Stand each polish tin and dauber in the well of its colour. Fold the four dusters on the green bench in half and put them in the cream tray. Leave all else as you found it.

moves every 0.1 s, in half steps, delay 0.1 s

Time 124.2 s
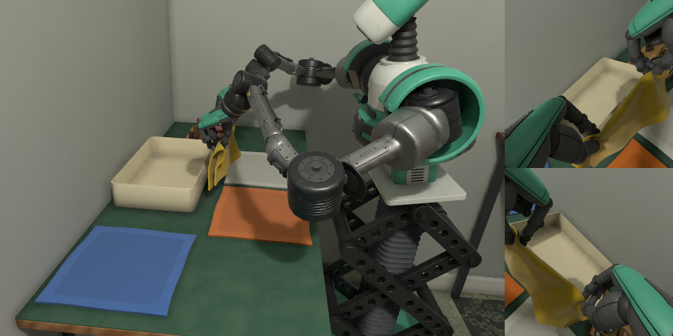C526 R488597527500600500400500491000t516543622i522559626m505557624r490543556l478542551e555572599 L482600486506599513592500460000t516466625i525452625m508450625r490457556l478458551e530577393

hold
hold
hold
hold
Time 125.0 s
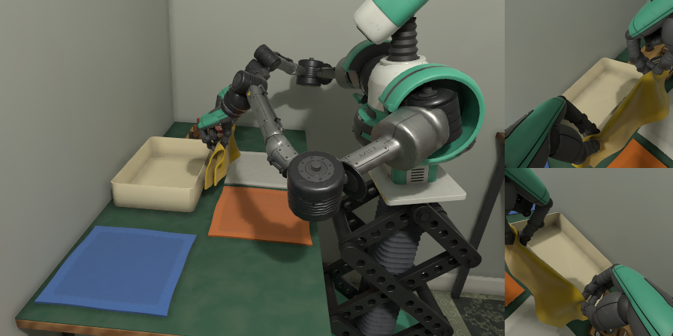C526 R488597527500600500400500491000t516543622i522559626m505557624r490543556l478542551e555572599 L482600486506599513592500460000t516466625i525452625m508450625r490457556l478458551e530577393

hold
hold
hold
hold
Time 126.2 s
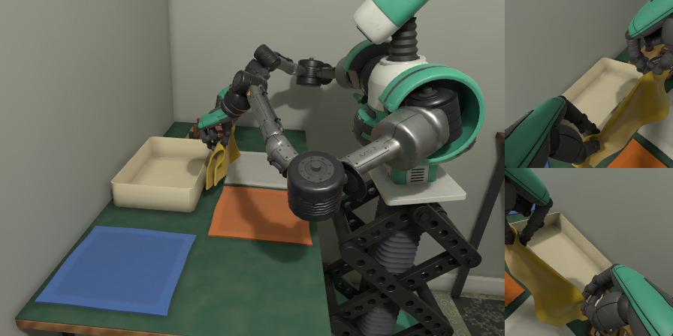C526 R488597527500600500400500491000t516543622i522559626m505557624r490543556l478542551e555572599 L482600486506599513592500460000t516466625i525452625m508450625r490457556l478458551e530577393

hold
hold
hold
hold
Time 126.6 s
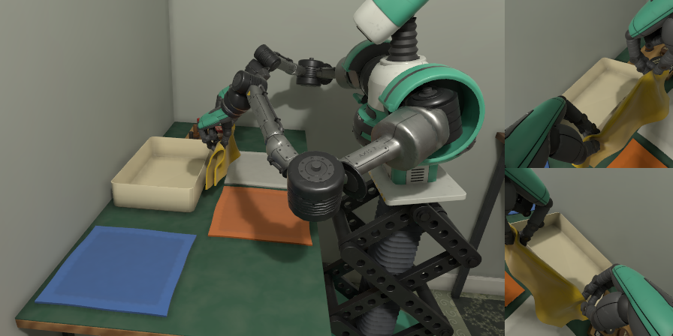C526 R488597527500600500400500491000t516543622i522559626m505557624r490543556l478542551e555572599 L482600486506599513592500460000t516466625i525452625m508450625r490457556l478458551e530577393

hold
hold
hold
hold
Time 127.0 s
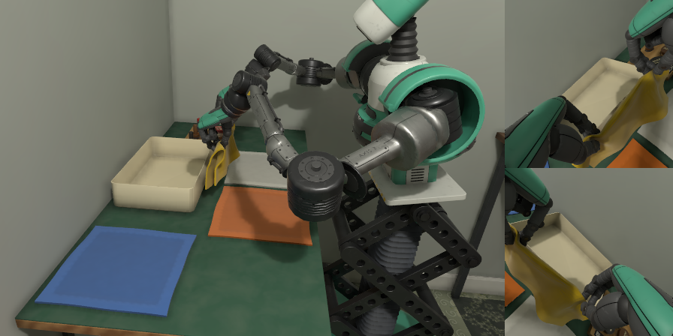C526 R488597527500600500400500491000t516543622i522559626m505557624r490543556l478542551e555572599 L482600486506599513592500460000t516466625i525452625m508450625r490457556l478458551e530577393

hold
hold
hold
hold
hold
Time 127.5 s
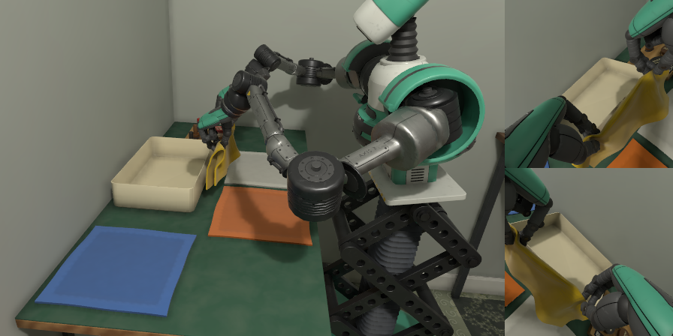C526 R488597527500600500400500491000t516543622i522559626m505557624r490543556l478542551e555572599 L482600486506599513592500460000t516466625i525452625m508450625r490457556l478458551e530577393

hold
hold
hold
hold
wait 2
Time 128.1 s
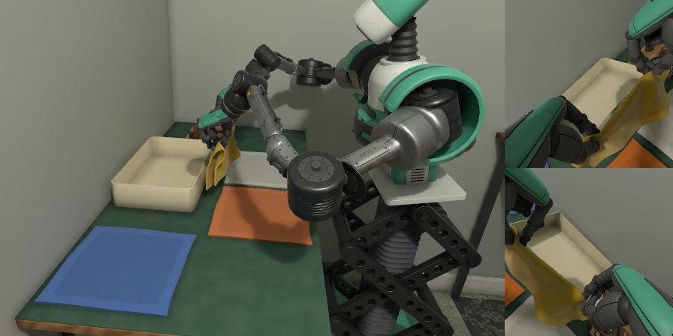C526 R488597527500600500400500491000t516543622i522559626m505557624r490543556l478542551e555572599 L482600486506599513592500460000t516466625i525452625m508450625r490457556l478458551e530577393

hold
R498500500 L498500500
R492500501 L494500501
R484500502 L486500502
R477500503 L479500503
R473502504 L473502504
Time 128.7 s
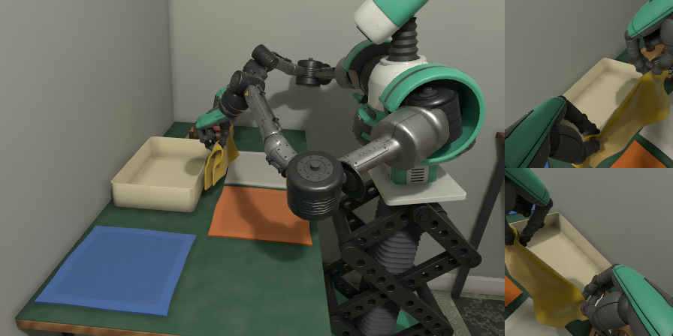C526 R485597527500600500400500491000t516543622i522559626m505557624r490543556l478542551e554572598 L479601487506599513592500460000t516466625i525452625m508450625r490457556l478458551e530577394

R469502504 L471502506
R467502505 L469502505
R467502505 L469500504
R467502503 L469500504
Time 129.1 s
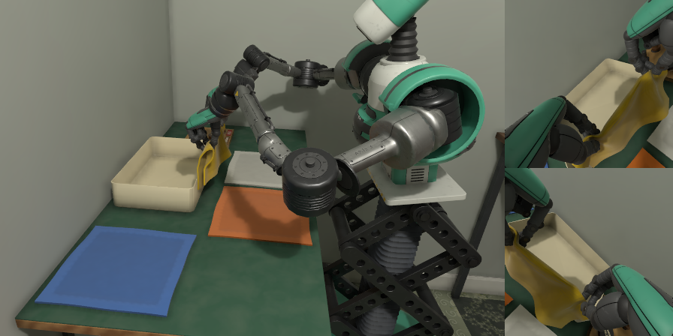C526 R478598528500600500400500491000t516543622i522559626m505557624r490543556l478542551e551573596 L473601488506599513592499460000t515466625i525452625m508450625r490457556l478458551e528577397

R467502503 L469502504
R467502503 L469504504
R467504503 L471504504
R467506503 L471504504
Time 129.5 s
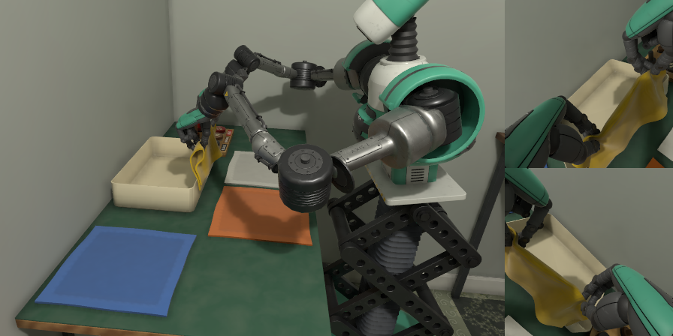C526 R471598529500600500400500491000t516543622i522559626m505557624r490543556l478542551e548574594 L466602488506599513592500460000t515466625i525452625m508450625r490457556l478458551e527576400

R467508503 L471506504
R469508504 L471508504
R469510504 L471510502
R469510504 L471512502
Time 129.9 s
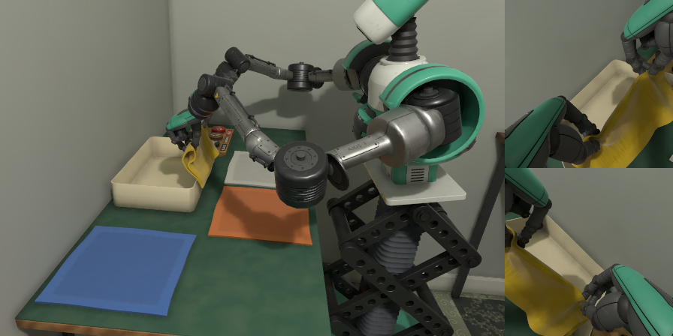C526 R464600529500600499400500491000t516543622i522559626m505557624r490543556l478542551e546575591 L460604489506599513592500460000t515466625i525452625m508450625r490457556l478458551e525576403

R469512504i498482493 L473512502
R471514504 L473514502
R471516502 L475514502
R473518502 L475516502
